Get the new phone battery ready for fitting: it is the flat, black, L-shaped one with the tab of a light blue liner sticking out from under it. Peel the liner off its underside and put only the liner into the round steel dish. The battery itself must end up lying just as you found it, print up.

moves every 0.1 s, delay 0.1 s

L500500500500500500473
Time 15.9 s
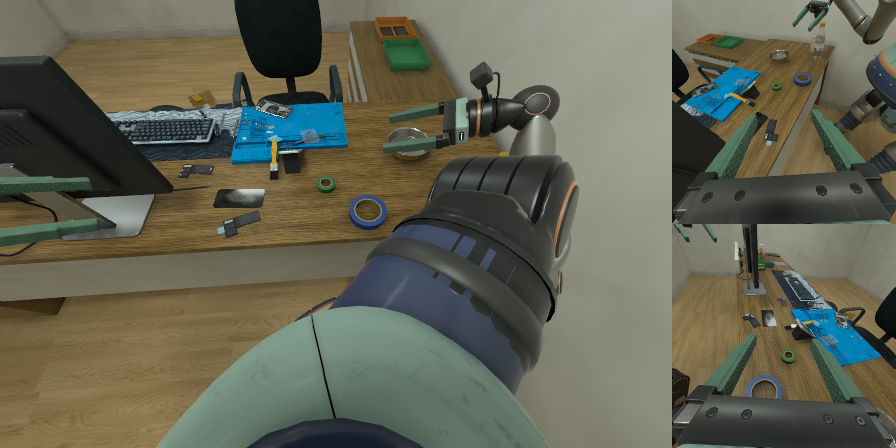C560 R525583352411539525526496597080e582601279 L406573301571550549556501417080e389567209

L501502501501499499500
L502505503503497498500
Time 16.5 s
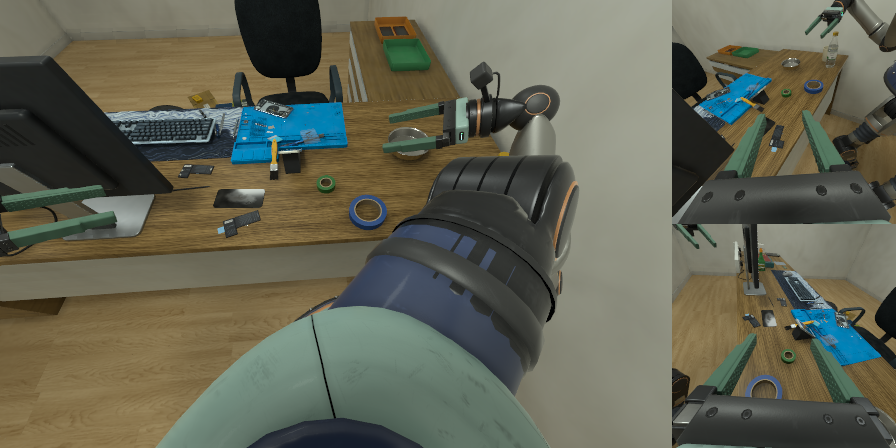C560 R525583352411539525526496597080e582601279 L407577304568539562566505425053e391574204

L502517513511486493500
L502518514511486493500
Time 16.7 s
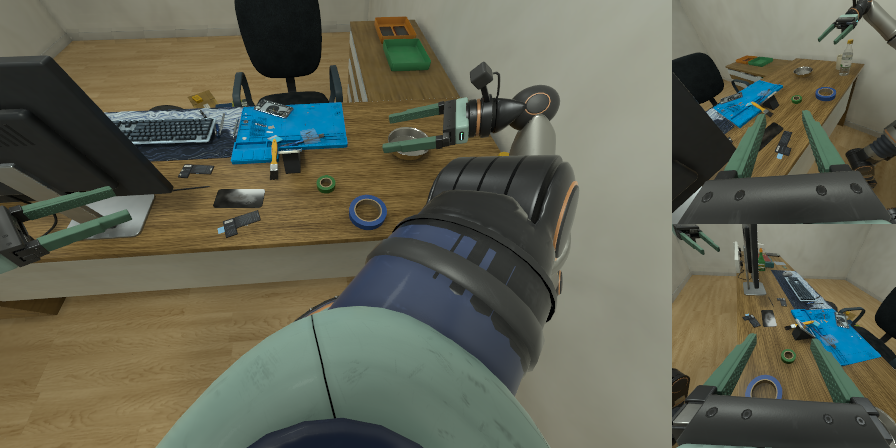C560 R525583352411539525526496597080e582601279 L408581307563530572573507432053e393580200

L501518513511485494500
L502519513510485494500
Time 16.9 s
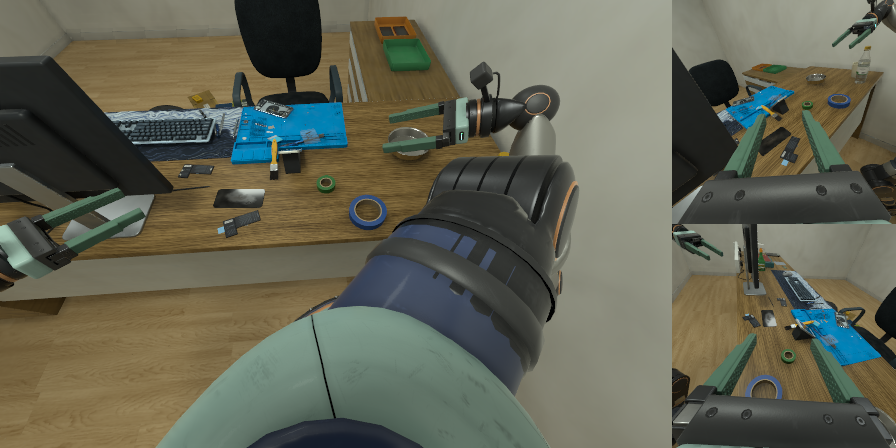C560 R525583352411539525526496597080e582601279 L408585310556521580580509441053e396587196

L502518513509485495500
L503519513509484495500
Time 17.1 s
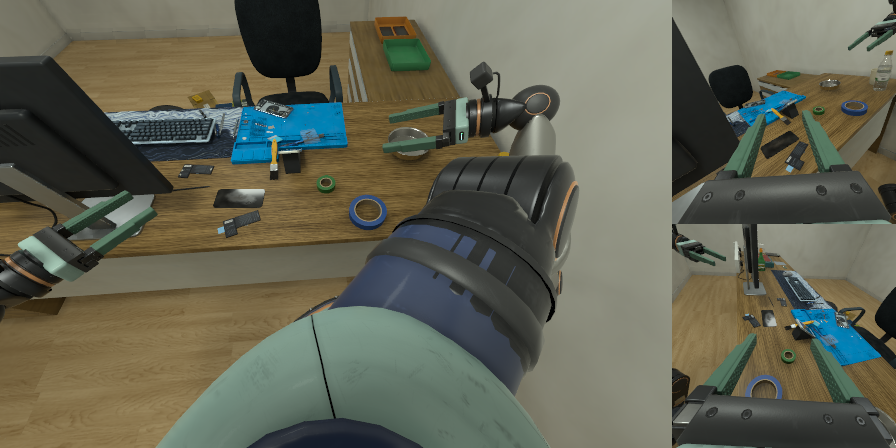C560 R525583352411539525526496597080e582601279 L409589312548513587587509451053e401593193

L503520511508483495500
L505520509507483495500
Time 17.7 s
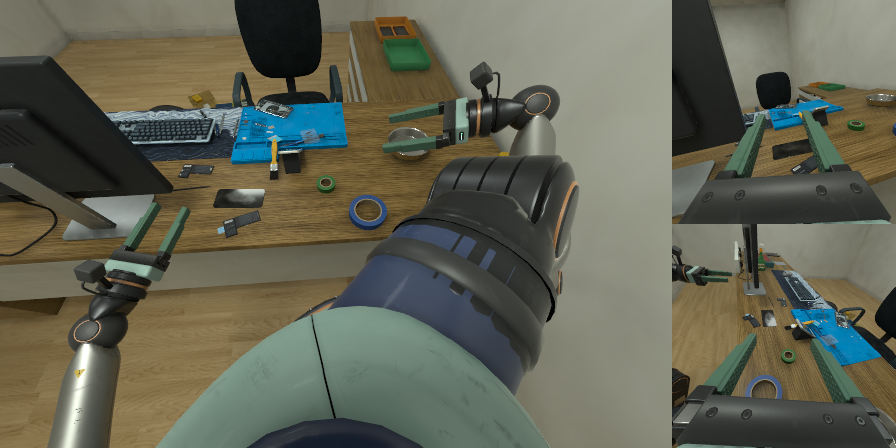C560 R525583352411539525526496597080e582601279 L412603319512496599599503488053e419608189

L511513507499489495500e475484500
L507510504499491496500e457469505
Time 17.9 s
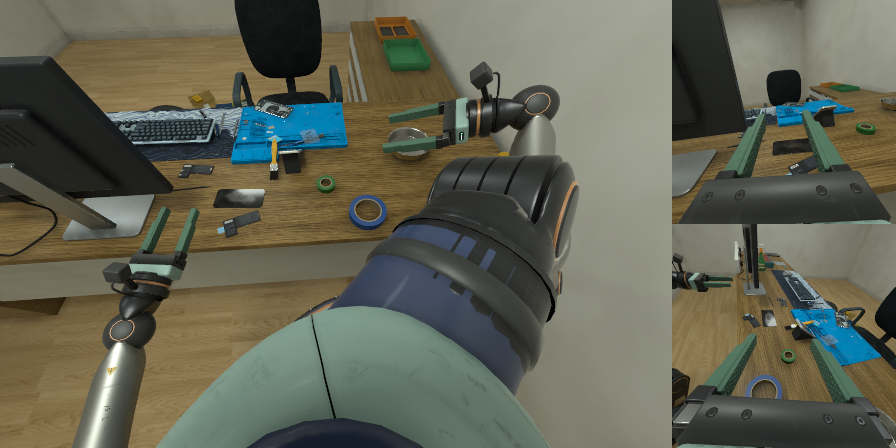C560 R525583352411539525526496597080e582601279 L414606320502496600600500498053e420609188

L501516500496490495500e463471508
L501518500494489495500
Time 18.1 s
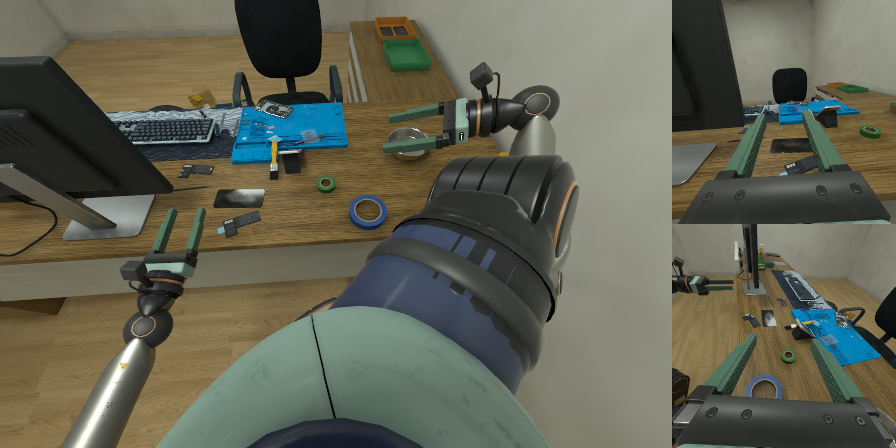C560 R525584352411539525526496597080e582601279 L415609320495497600600497505053e412604189

L504520503491489494500
L505520504489489493500
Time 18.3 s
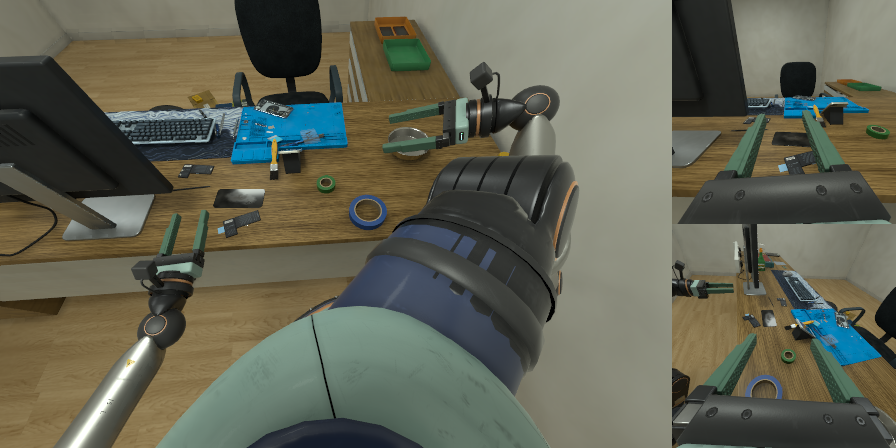C560 R525583352411539525526496597080e582601279 L416613321486503599599493514053e407600191

L506521504486490494500
L507522504484491494500
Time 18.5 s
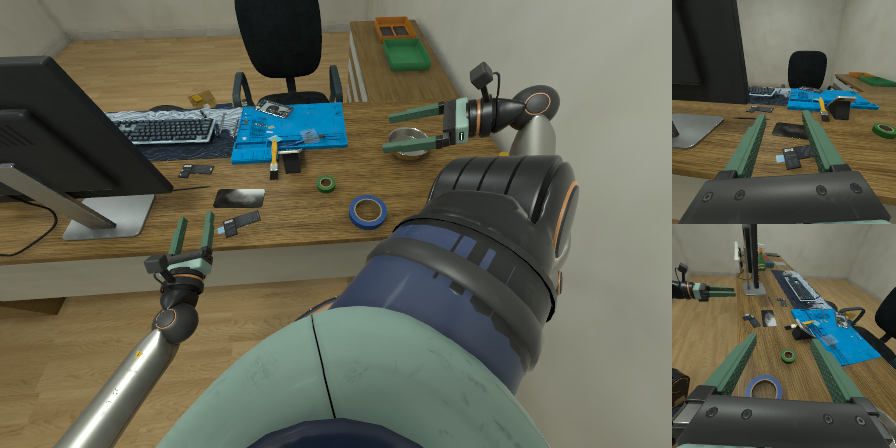C560 R525583352411539525526496597080e582601279 L417617321479513597597490523053e407599195

L506521504483492495500
L505521503482494495500
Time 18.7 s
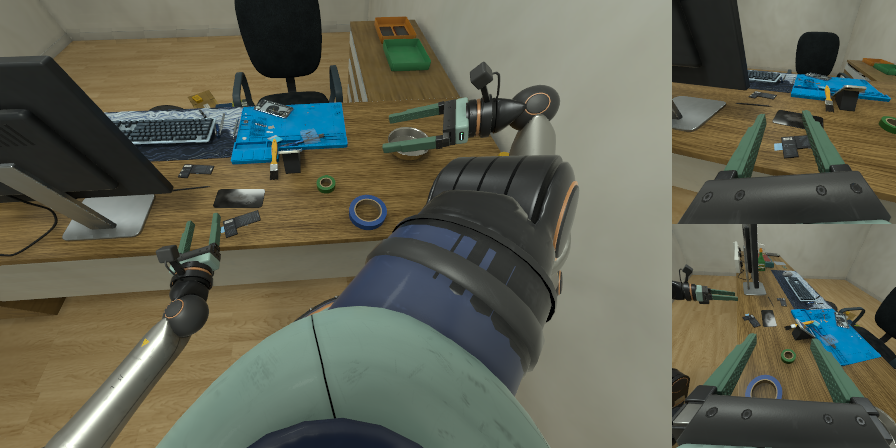C560 R525583352411539525526496597080e582601279 L418622322473525593595489530053e406597200

L505521503482496496500
L506521503482497497500
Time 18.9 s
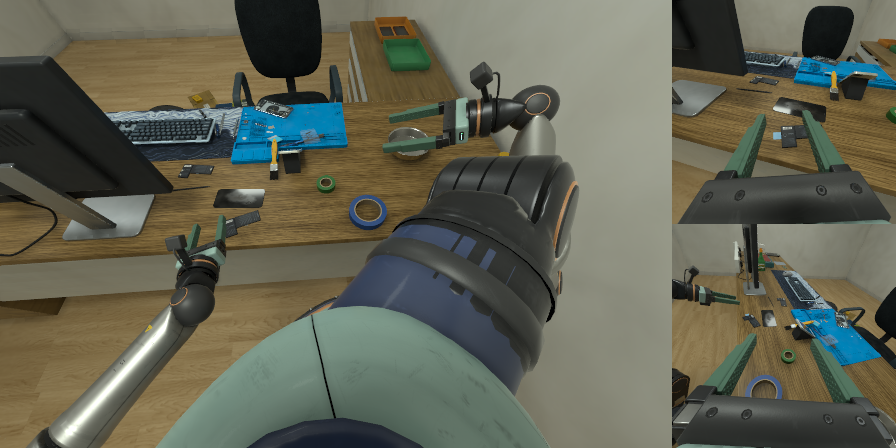C560 R525583352411539525526496597080e582601279 L419626323471538588593491535053e405595205

L506521503481498497500
L506520503482499498500
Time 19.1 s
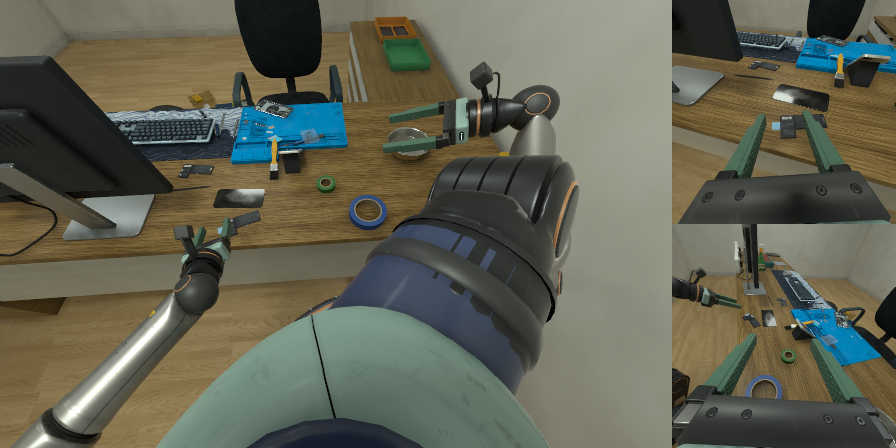C560 R525583352411539525526496597080e582601279 L421631323470550581592494538053e405593210

L505517502485501499500
L504511501490501499500
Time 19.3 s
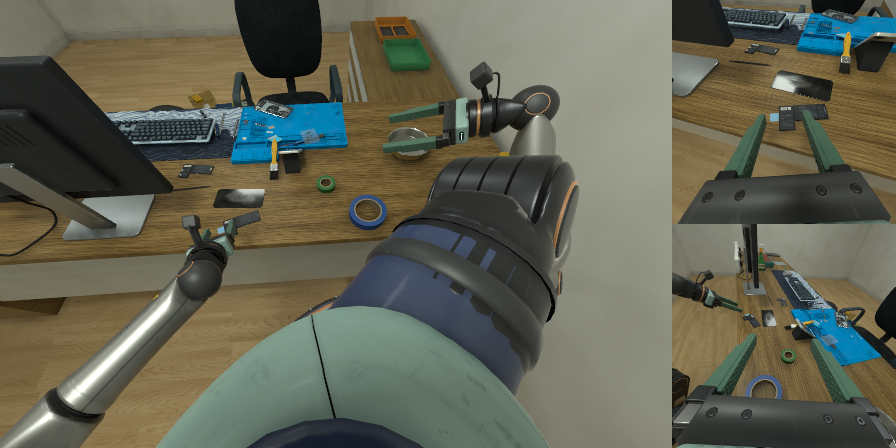C560 R525583352411539525526496597080e582601279 L422635324470560574592498539053e405591216

L502505501495500499500
L501503500498500499500
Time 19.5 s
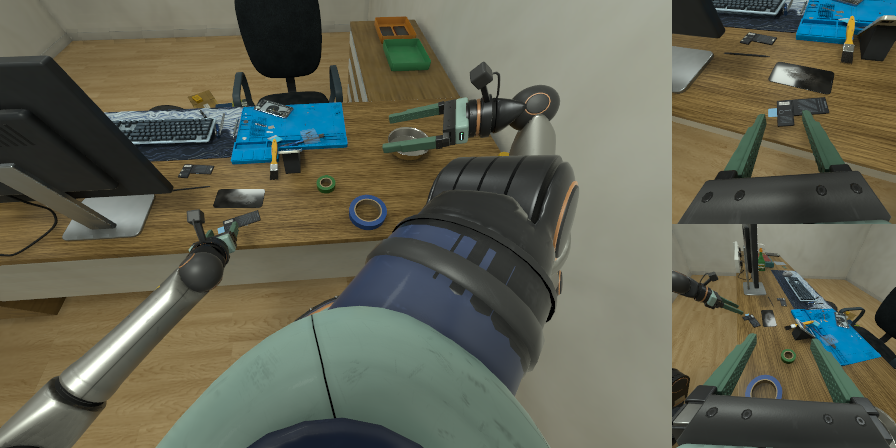C560 R525583352411539525526496597080e582601279 L422637324471565570592500538053e406590219

hold
hold
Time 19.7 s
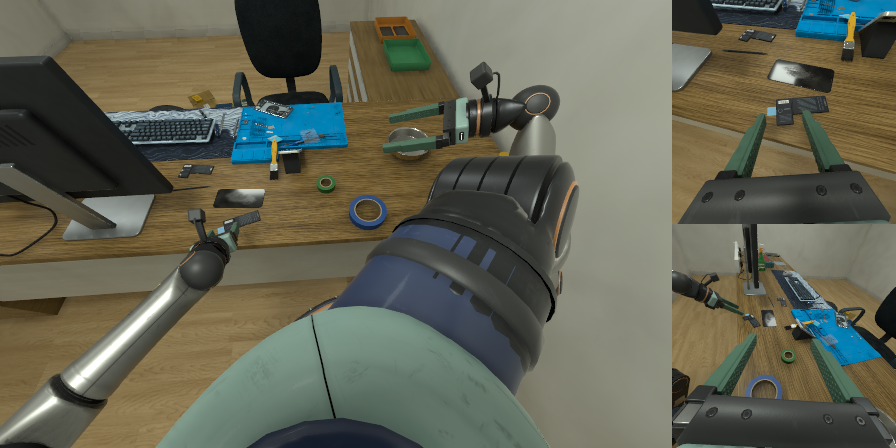C560 R525583352411539525526496597080e582601279 L422637324471566570592500538053e406589220

L500500501500500500496
L499506503
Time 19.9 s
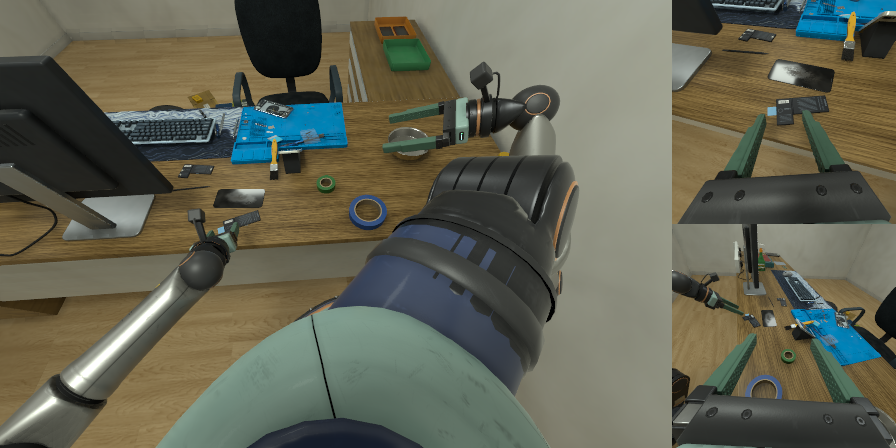C560 R525583352411539525526496597080e582601279 L422637324471566570592500538053e406589219

L497514506
L496521508500501500500
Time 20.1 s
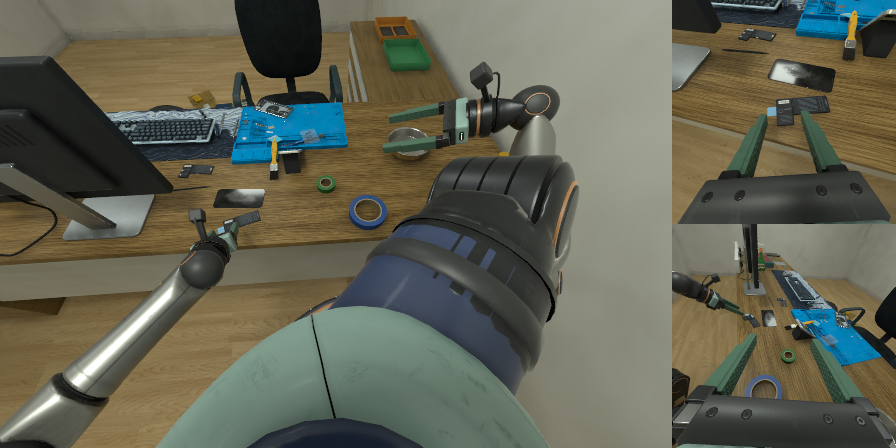C560 R525583352411539525526496597080e582601279 L422639325471566570592500538049e406589220

L496524509
L497521507
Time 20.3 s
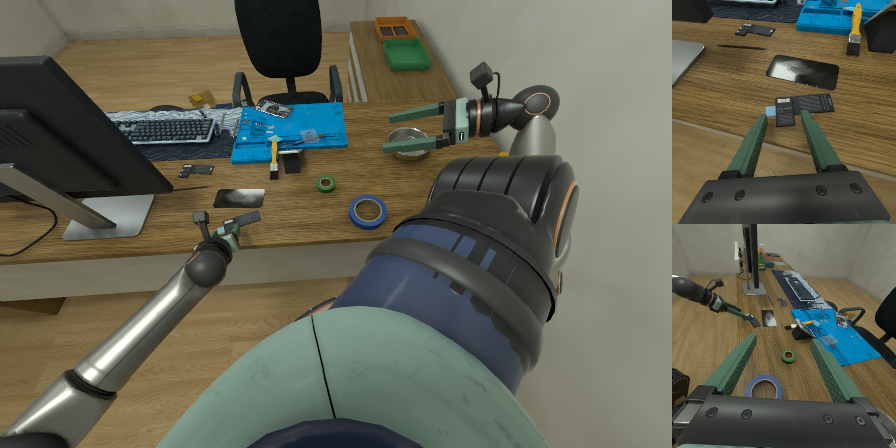C560 R525583352411539525526496597080e582601279 L421644327472566570593500538049e408591221

L499516505
L499510502
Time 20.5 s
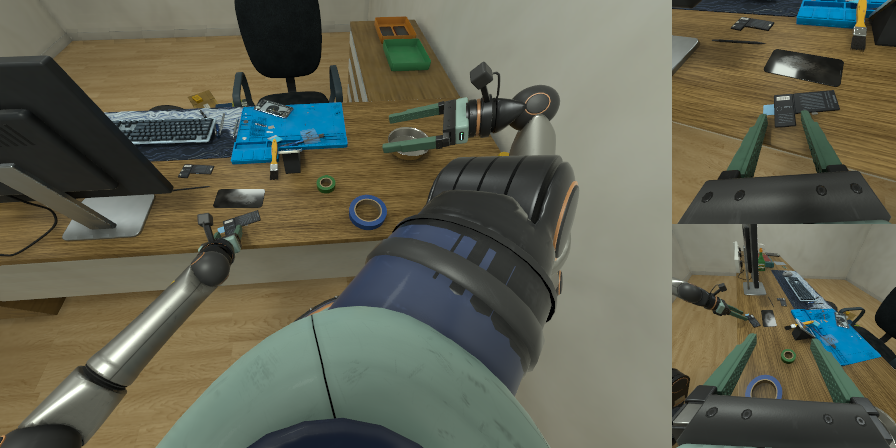C560 R525583352411539525526496597080e582601279 L420648328472566570593500538049e410592222

L499506501
hold
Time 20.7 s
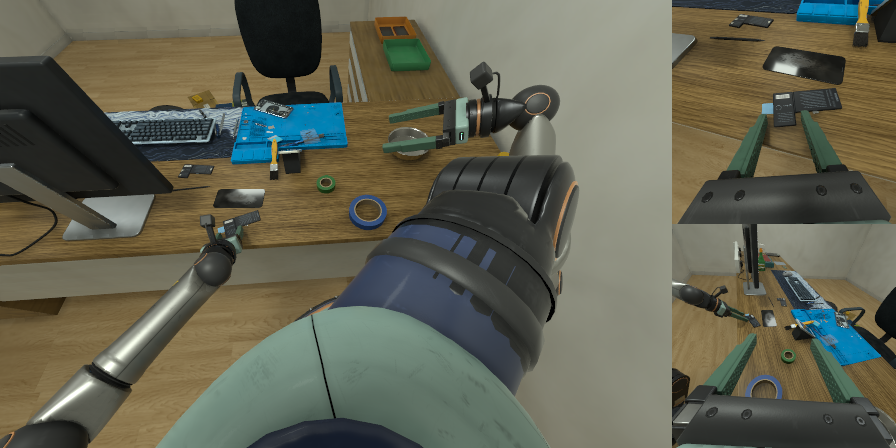C560 R525583352411539525526495597080e582601279 L420650329472565570593500538049e411593223

hold
R495502501502498499460 L499501500500500499460
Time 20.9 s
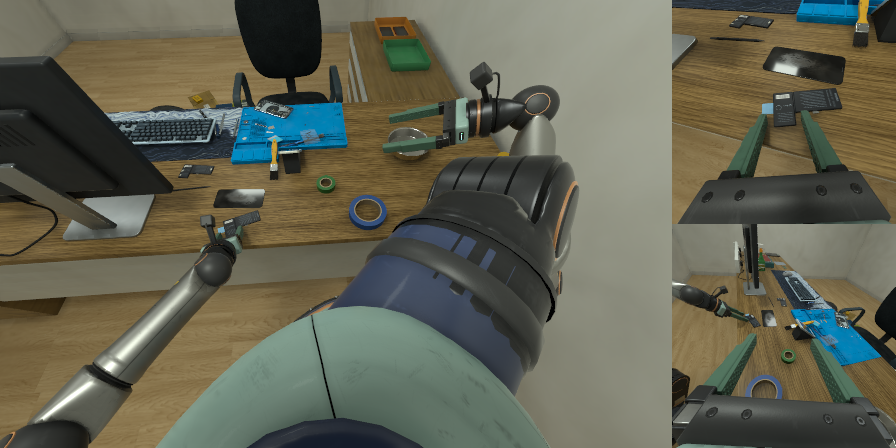C560 R525583352411539525526495597080e582601279 L420650329471565570593500538049e411593223

R490503502505495498460 L499500500500500499460
R483504503509492498460 L500499500500500499460
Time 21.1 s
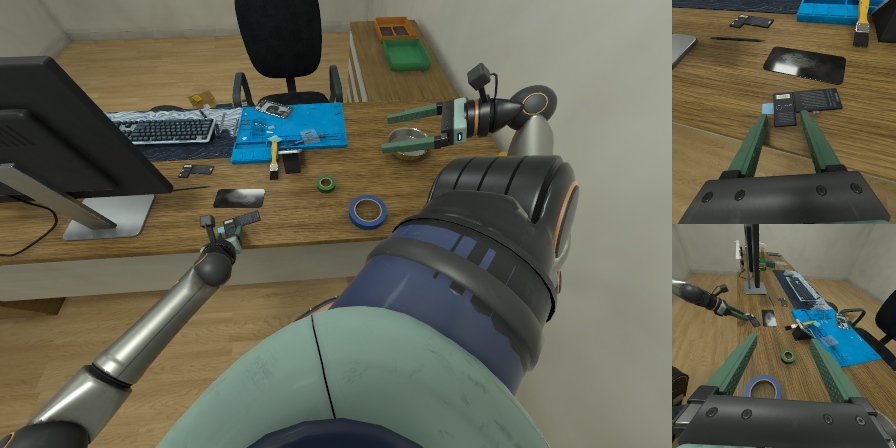C560 R524584352411539524523493597073e582601280 L420650329471565570593500538043e411593222

R478505503511489497460 L502499501500501500461
R477505503513488497500
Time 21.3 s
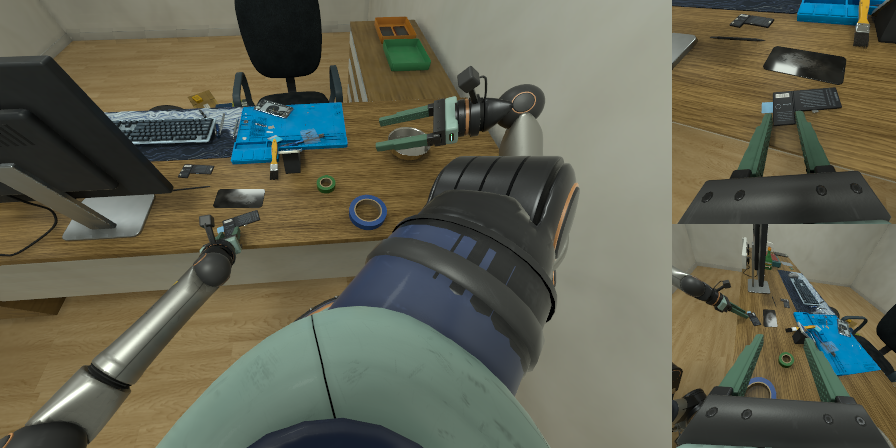C560 R520585353410539521516486598055e581602282 L420650329472566570593500538034e411593222

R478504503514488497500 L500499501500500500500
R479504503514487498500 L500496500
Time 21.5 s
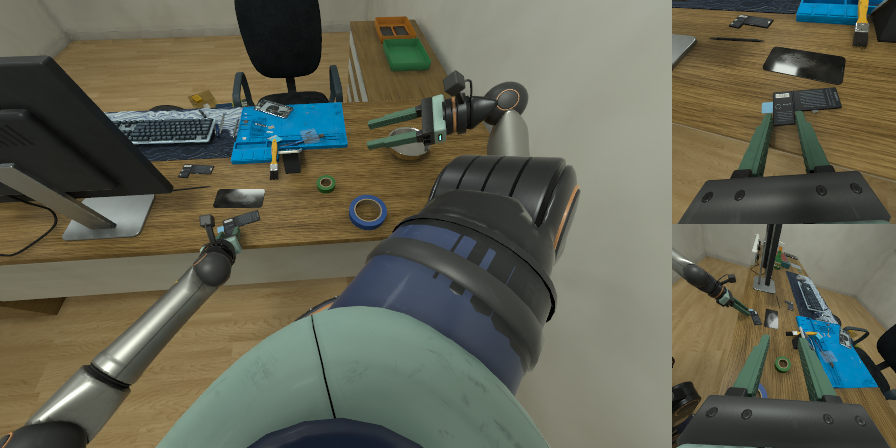C560 R515586353409539516507476597037e581602286 L420649329472566570593500537033e411592222

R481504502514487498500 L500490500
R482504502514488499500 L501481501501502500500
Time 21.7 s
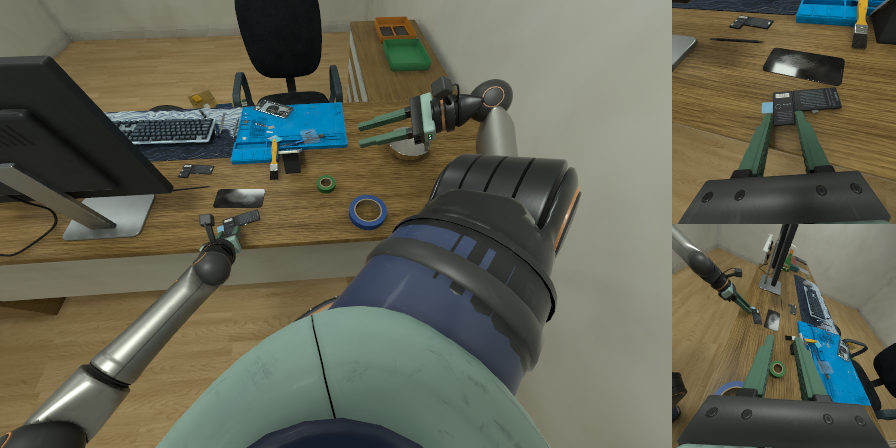C560 R510587354409539511497466594028e579602289 L420648329472566570593500537033e410592222

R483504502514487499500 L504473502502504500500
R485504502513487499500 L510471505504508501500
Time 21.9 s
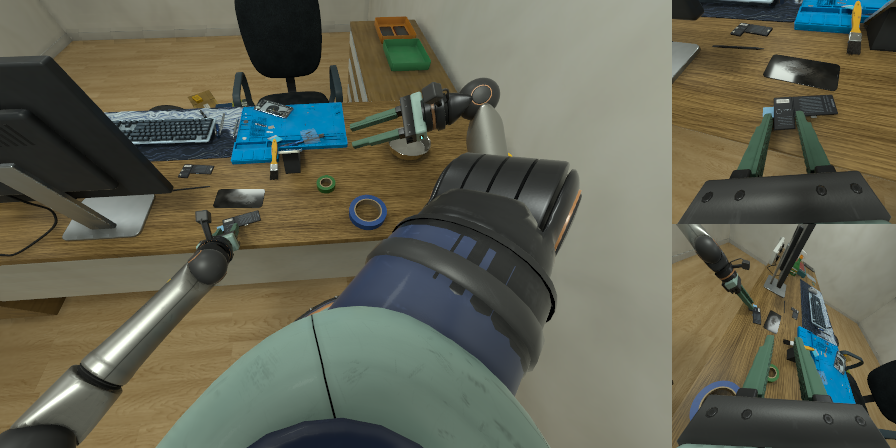C560 R506588355408539507488456589028e578603293 L421643329473565571594500535034e409591222

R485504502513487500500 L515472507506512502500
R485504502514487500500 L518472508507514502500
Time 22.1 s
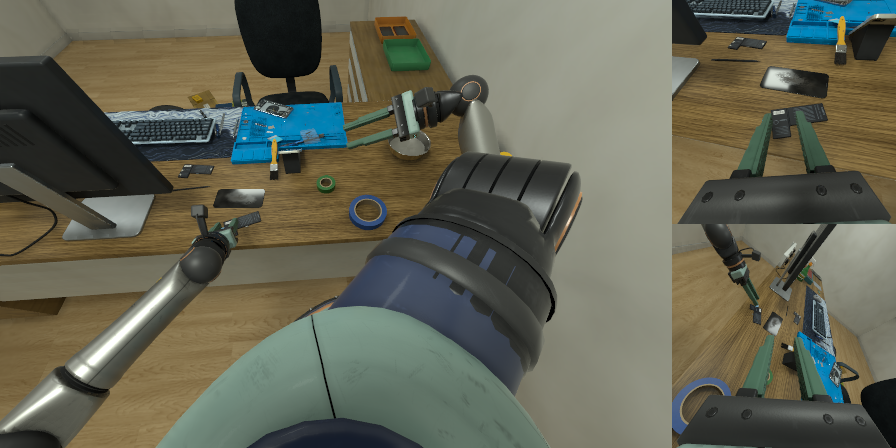C560 R503589355408539501479448583028e577602296 L423637330478562575596500529034e407589222

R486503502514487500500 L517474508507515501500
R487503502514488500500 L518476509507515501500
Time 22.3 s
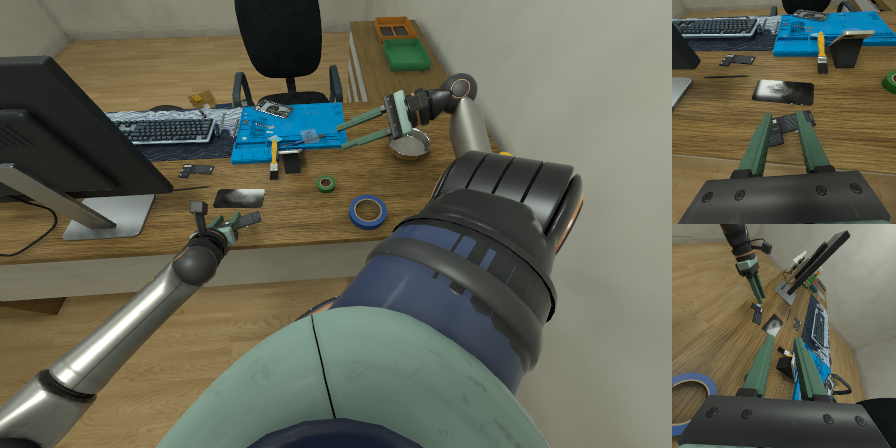C560 R499590355408539496471439574028e576602300 L427631332485558580598500519034e404586221

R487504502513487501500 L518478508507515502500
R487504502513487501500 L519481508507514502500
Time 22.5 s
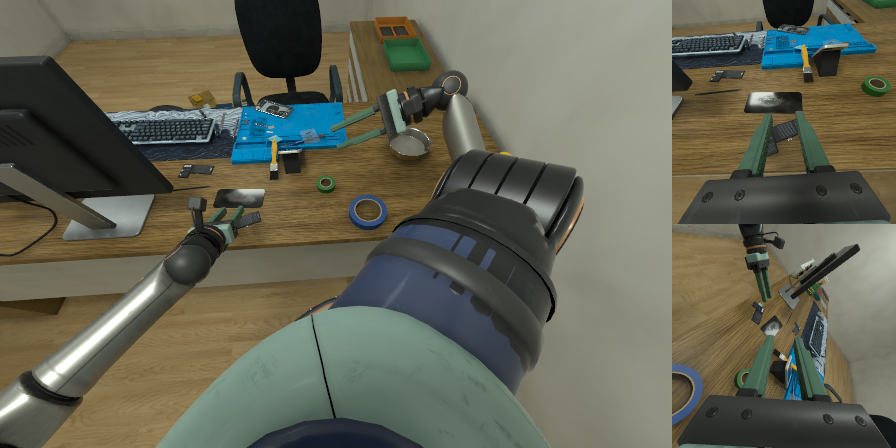C560 R497590356409540492465432564028e575602303 L431626334494554584600500508031e402584221

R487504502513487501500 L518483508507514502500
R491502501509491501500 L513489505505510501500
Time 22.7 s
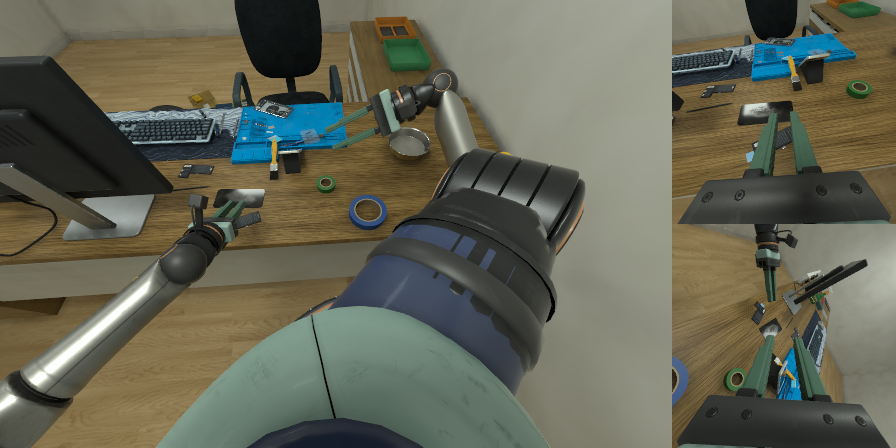C560 R494591356409540486460426554028e573601306 L435622336502549587600502497013e401582221

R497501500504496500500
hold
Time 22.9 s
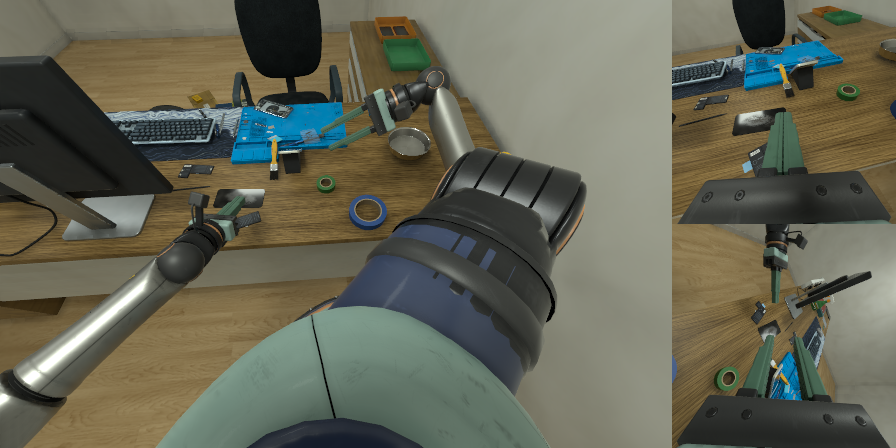C560 R492592356410540483457423547028e572600309 L437620336507547588600503491000e400580221

hold
L498503499499498500540
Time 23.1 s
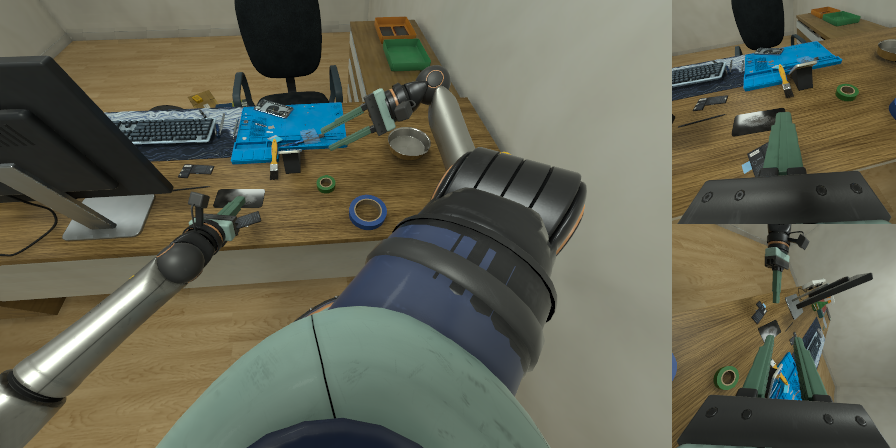C560 R492592356410541483457423546028e572600309 L437620336507546588600502491000e400580221

L495506497497496499540
L491510494496492499540
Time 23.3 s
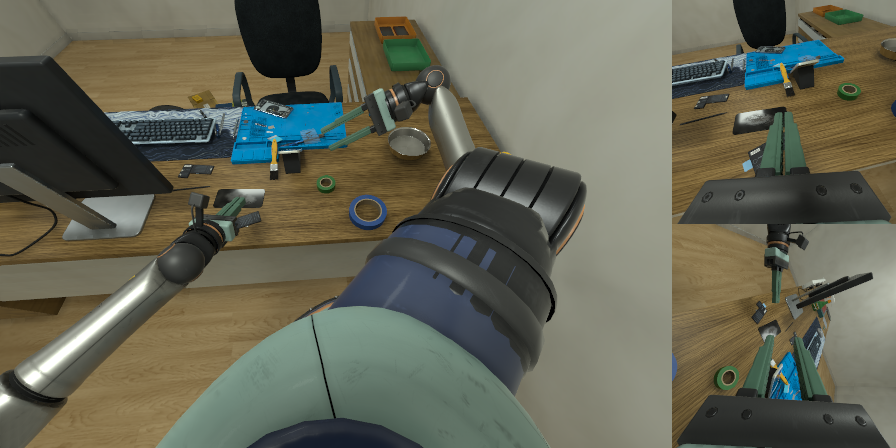C560 R492592356410541483457423546028e572600309 L437621336505547588600502493007e400580221

L485515491494488499540
L483518489493486498533
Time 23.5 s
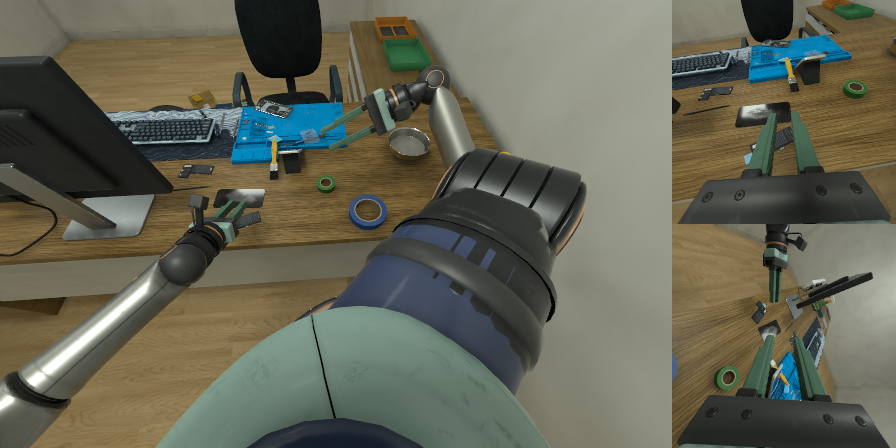C560 R492592356410541483457423547028e572600309 L434624335500551586600501500025e401581221

L482518488493486498500
L483518488493485498500
